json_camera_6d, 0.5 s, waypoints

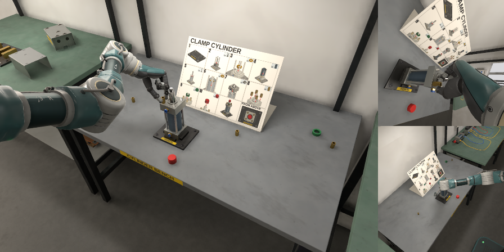R -94 -103 978, 38 89 27, 77 -46 43, 2, tips 14 34 125, 16 57 124, 7 45 63, -10 42 56, -22 42 51. Base. Camera 771, -6 -74 -67
{"arm": {"position": [-0.094, -0.103, 0.978], "rotation": [-0.512, -0.049, 0.857, 0.773, -0.462, 0.435], "gripper": 0.002, "thumb": [0.014, 0.034, 0.125], "index": [0.016, 0.057, 0.124], "middle": [0.007, 0.045, 0.063], "ring": [-0.010, 0.042, 0.056], "little": [-0.022, 0.042, 0.051]}, "base": [0.000, 0.000, 0.000]}

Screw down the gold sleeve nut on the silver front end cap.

{"arm": {"position": [-0.096, -0.102, 0.976], "rotation": [-0.588, -0.002, 0.809, 0.695, -0.512, 0.505], "gripper": 0.000, "thumb": [0.016, 0.039, 0.123], "index": [0.016, 0.054, 0.123], "middle": [0.007, 0.045, 0.063], "ring": [-0.010, 0.042, 0.056], "little": [-0.021, 0.042, 0.051]}, "base": [0.000, 0.000, 0.000]}
